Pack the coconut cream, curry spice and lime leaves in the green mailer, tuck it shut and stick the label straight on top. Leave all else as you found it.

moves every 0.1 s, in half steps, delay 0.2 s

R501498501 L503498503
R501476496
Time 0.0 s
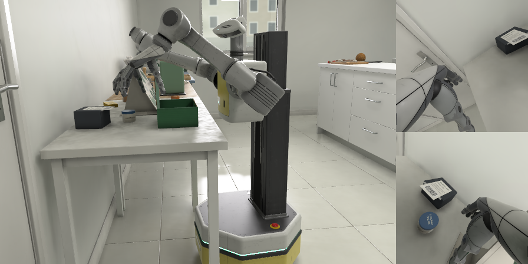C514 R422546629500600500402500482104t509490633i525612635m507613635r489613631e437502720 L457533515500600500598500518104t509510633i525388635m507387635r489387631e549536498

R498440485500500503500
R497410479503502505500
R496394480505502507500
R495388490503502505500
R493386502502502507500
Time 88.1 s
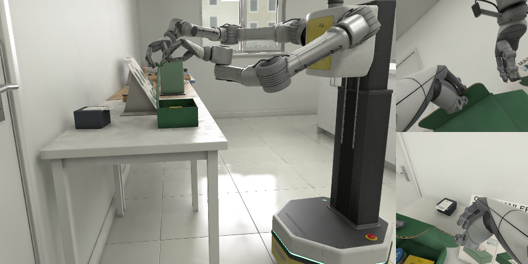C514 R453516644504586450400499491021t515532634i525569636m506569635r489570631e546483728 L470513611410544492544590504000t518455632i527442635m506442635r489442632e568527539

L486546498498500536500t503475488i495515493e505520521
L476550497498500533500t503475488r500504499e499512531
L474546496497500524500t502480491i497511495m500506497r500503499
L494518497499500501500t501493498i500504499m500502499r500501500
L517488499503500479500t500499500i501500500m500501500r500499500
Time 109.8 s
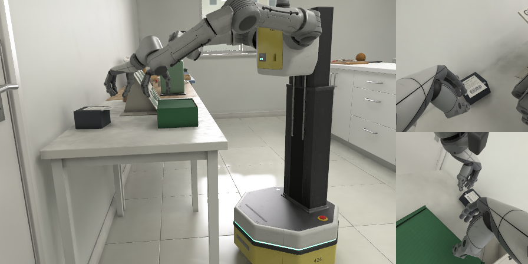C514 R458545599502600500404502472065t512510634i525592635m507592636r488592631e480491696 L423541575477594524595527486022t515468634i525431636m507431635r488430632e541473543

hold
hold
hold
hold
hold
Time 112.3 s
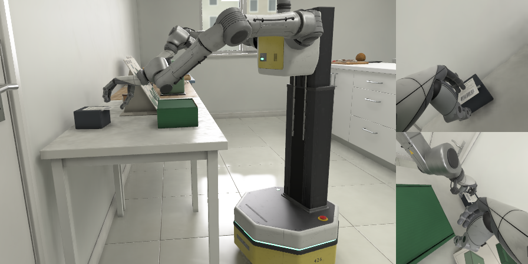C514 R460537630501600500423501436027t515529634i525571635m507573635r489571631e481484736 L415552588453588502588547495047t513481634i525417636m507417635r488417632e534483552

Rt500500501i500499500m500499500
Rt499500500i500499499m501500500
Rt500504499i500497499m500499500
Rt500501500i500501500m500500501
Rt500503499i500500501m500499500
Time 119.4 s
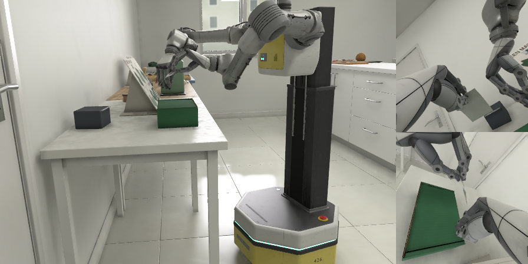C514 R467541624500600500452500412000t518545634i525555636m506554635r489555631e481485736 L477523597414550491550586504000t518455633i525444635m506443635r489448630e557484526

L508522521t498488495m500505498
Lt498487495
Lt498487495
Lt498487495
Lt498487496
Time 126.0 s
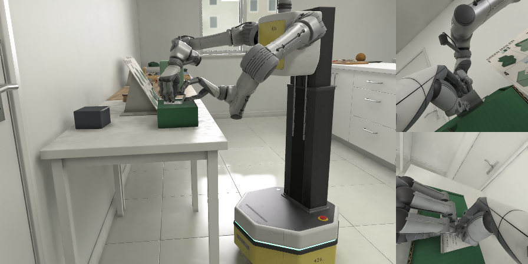C514 R471553606500600499452499412000t518544633i525554635m507554634r489555631e480497718 L485549608410542490542591505018t515468635i525433635m506434635r489433631e554515536

L511498499
L513496501
L516494501t500498499
L518492500t501496499e512508492
L516492501t501494499e512508492
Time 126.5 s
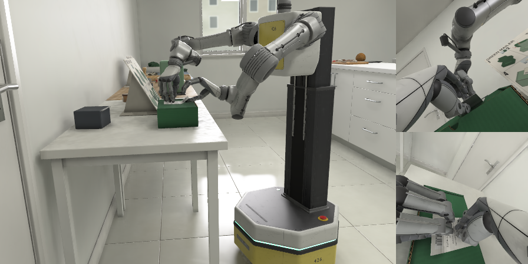C514 R471553606500600499452499412000t518544633i525554635m507553634r489555631e480497718 L487549608410542490542591505024t515473635i525433635m506434635r489433631e553515536

Lt501495499
Lt501496500
Rt500501500
hold
hold
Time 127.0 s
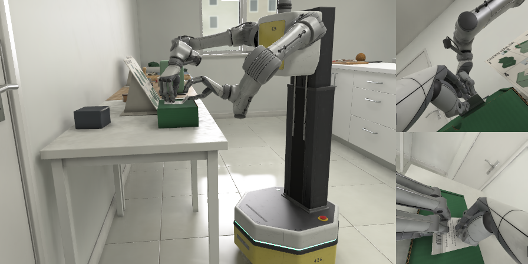C514 R471554606500600499452499412000t518543633i525554635m507553634r489555631e480497718 L489548608410542490542591505018t516467634i525433635m506434635r489433631e555516535

R506494505501502499500e499490499 L528488493
R513480506e497482500 L551474479t500501500m500499500r500499500e548508465
R523484504501502501500e499490501 L553464450
R529498504t500501499 L538462427i500499500m500498500r500498500
R519512503t500502499 L525464431t500503500i500497500m500497500r500497500
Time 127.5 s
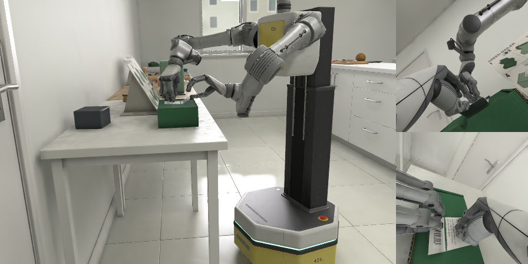C514 R472552607501600500451500413000t518544633i526556635m507554635r489555631e479495718 L494546606410543490542590505017t516466635i525433635m506433635r489433632e559517532

R509514502 L517470448t500501500i500498500m500499500r500499500
R519496503t500502500i500499500 L513476461t499504500i500496500m500496500r500496500e532458470
R536476505 L512476465t500501500i500499500m500499500r500499500
R546482506 L515474468t499504500i500496500m500496500r500496500
R543502506 L517476467t500501500i500499500m500499500r500499500
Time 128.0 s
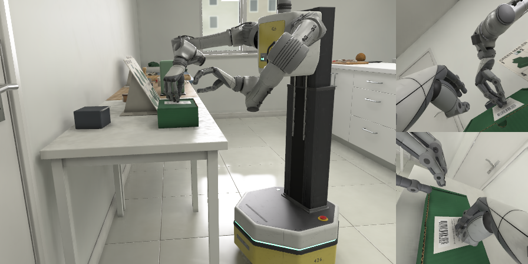C514 R478552608500600500451500413000t518544633i526556636m507554635r489555631e479496718 L501537589410542490542591505024t515469635i525430635m506429635r489429632e575503517

R526518504t500502500i499498499 L515478468t499504500i500496500m500496500r500496500
R509522502 L512478468t500501500i500499500m500499500r500499500
R501514501 L514476467t499504500i500496500m500496500r500496500e534460483
L514478469t499506500i500494500m500494500r500494500
L509486481
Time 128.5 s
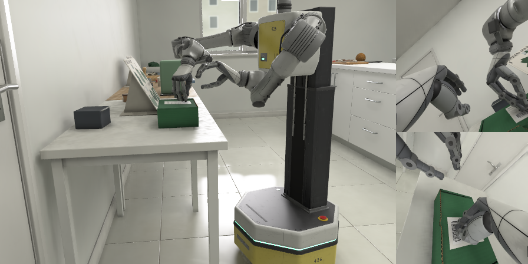C514 R485554608500600500451500413000t518544633i525555635m507554635r489555631e480499718 L504531580410542490542591505031t515473635i525426635m506426635r489425632e585494512

hold
hold
hold
hold
hold
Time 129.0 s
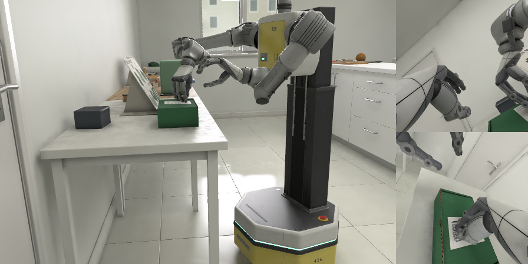C514 R485554608500600500451500413000t518544633i525555635m507554635r489555631e480499718 L506529576410542490542591505042t514478635i525420636m506420635r489419632e589492510

L502498504
hold
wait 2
R500476506i500499500
R502452510t500499500i500502500m500502500r500502500
R504440520t499494500i501507500m500507500r500507500
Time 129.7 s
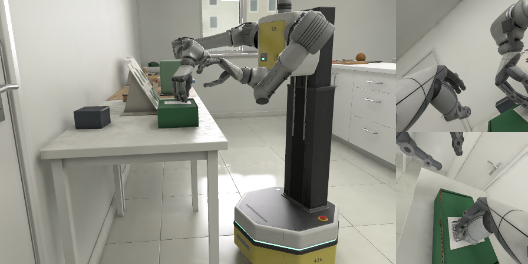C514 R485552608500600500451500413000t518545633i525556636m507554635r489555631e480498718 L506529577410542490542591505042t514478635i525420636m506420635r489419632e588492510

R506446529t499496500i500504500m500505500r500504500e497456530
R505454542t499494501i500506501m500506501r500506500 L502498504
R505462548m500504501
R506466551t499494501i499506500m500506501r500506500
R506468554t500499500i499501499m500502500r500502500
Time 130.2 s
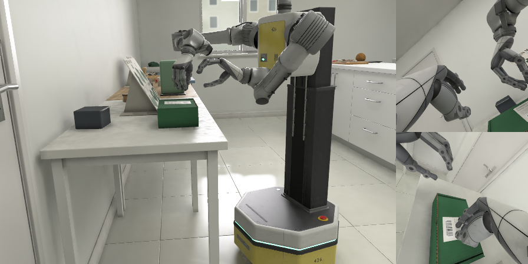C514 R486540615500600500451500413006t517539634i526562636m507561635r489562631e479489724 L506529577410542490542591505042t514478635i525420636m506420635r489419632e588492510

R506468554t500497500i500503499m500504500r500504500
R507468552t500499500i500501500m500501500r500501500
R508470551t499496500i500504500m500504500r500504500
R507472546t499494500i500506500m500506500r500506500
R505482531
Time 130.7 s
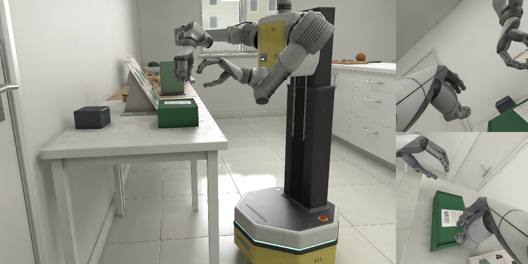C514 R487532629500600500451500413015t516535634i525566635m507566636r489567631e482483738 L506529577410542490542591505042t514478635i525420636m506420635r489419632e588492510

Ri500504500 L501498501
hold
hold
hold
hold
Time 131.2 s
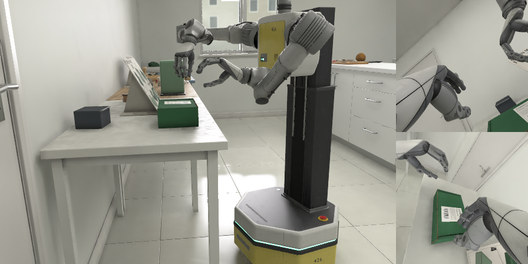C514 R487529634500600500451500413026t515529634i525572635m507572636r489573631e484479744 L506529577410542490542591505042t514478635i525420636m506420635r489419632e588492510

hold
hold
hold
hold
hold
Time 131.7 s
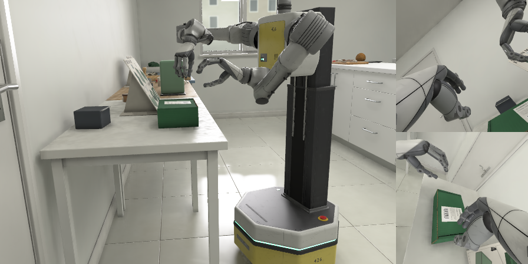C514 R488529634500600500451500413026t515529634i525572635m507572636r489573631e484479744 L506529577410542490542591505042t514478635i525420636m506420635r489419632e588492510

hold
hold
hold
hold
hold
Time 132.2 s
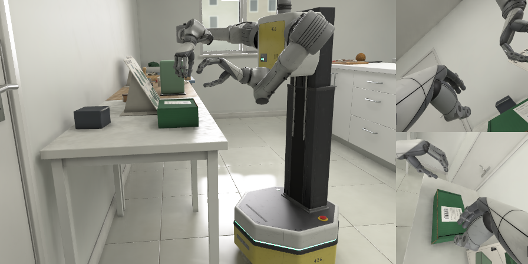C514 R488529634500600500451500413026t515529634i525572635m507572636r489573631e484479744 L506529577410542490542591505042t514478635i525420636m506420635r489419632e588492510

done
